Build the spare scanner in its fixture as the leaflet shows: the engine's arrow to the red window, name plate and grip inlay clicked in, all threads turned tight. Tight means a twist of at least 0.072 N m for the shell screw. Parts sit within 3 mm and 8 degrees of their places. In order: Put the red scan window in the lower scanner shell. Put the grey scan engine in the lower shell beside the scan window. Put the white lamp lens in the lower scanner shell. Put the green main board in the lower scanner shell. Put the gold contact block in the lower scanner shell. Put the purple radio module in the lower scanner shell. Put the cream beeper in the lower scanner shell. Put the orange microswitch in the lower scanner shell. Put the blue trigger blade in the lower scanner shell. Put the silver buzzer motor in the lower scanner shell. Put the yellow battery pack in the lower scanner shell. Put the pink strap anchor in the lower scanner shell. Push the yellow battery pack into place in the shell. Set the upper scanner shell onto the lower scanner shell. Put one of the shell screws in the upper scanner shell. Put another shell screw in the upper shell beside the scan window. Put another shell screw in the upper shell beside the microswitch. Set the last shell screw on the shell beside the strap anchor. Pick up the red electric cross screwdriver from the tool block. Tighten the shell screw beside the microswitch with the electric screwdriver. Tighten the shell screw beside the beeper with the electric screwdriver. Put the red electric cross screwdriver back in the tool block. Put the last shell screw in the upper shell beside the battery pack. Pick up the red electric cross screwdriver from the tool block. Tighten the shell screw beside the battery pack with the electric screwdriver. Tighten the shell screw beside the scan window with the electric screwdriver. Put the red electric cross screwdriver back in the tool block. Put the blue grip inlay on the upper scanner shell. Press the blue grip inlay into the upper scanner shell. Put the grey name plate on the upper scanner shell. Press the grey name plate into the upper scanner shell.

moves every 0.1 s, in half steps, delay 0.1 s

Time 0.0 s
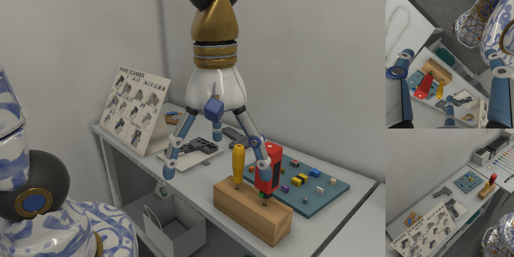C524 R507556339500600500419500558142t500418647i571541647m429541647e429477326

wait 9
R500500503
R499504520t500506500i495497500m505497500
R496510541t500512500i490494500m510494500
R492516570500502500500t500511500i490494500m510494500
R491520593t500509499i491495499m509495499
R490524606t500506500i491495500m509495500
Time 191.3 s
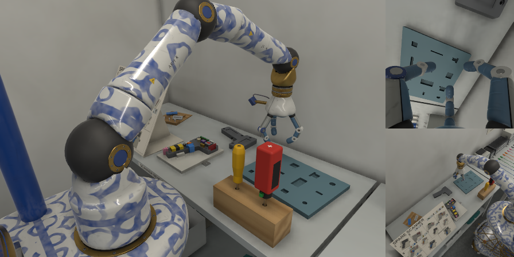C524 R564598441500600500589500546060t500462640i533519640m467519640e500503403

R500454500e500458500
R501458498e500460500
R501466498e502462501
R500482500e504474502
hold
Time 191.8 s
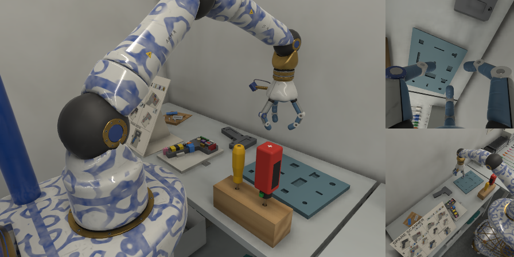C524 R564588441500600500589500546060t500462640i533519640m467519640e500493403

hold
hold
hold
hold
B500502500
B500508500
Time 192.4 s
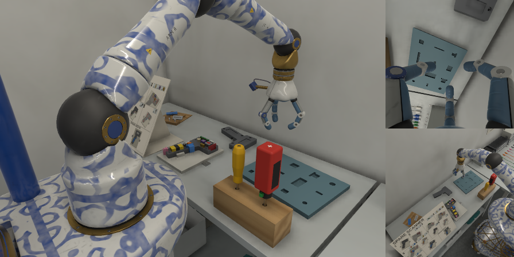C524 R564588441500600500589500546060t500462640i533519640m467519640e500493404

B500516500
B500523500
B501529500
B501535500
B500541500
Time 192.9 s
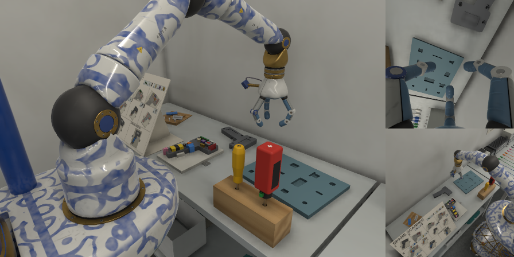C524 R558588449500600500589500546060t500462640i533519640m467519640e494493411

B500545500
B500548501
B500550501
B500552500
B500553500
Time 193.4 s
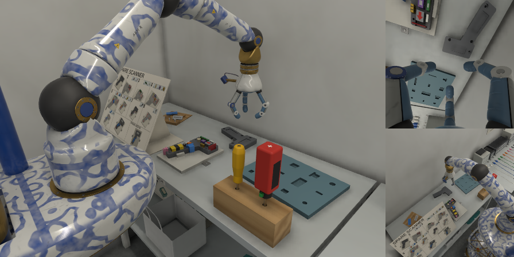C524 R542588468500600500589500546060t500462640i533519640m467519640e478493430

B500552500
B500550500
B500547501
B501542501
B501538500
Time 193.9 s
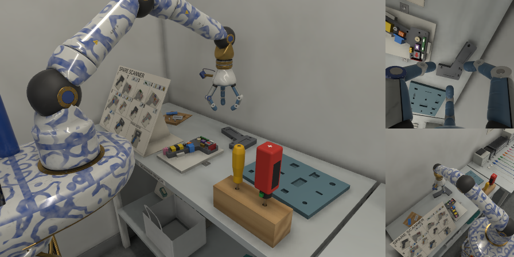C524 R524588490500600500589500546060t500462640i533519640m467519640e460493451

B500533500
B500526500
B500519500
R503500499 B500512500
hold
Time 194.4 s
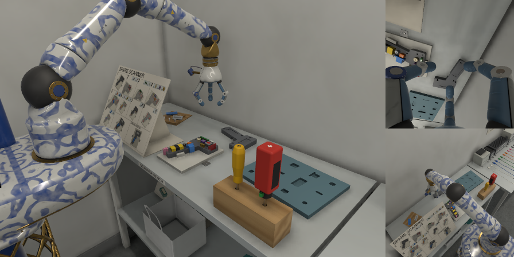C524 R514588502500600500589500546060t500462640i533519640m467519640e450493464

hold
R504502497
R514510498
R533522496
R558538491
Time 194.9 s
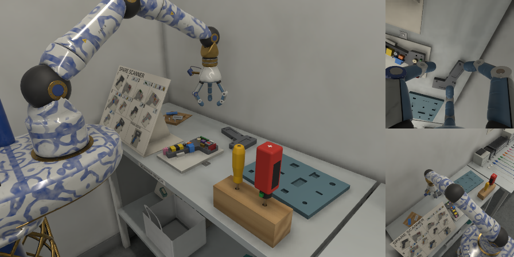C524 R514589503500600500589500546060t500462640i533519640m467519640e450495465

R576552487
R586556485
R586558485
R569562487
R547562492
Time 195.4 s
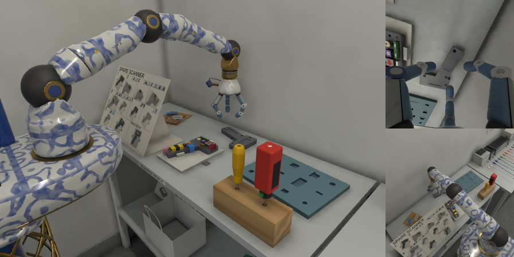C524 R534602499499600499589501546060t500462640i533519640m467519640e466515464

R524550496
R509534500504502497500
R502516501
hold
hold
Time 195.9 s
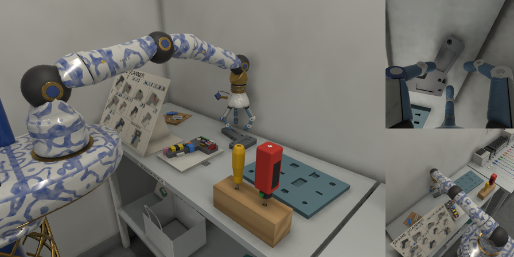C524 R540614498500600500589500546060t500462640i533519640m467519640e472527462

hold
hold
R498500499
hold
hold
hold
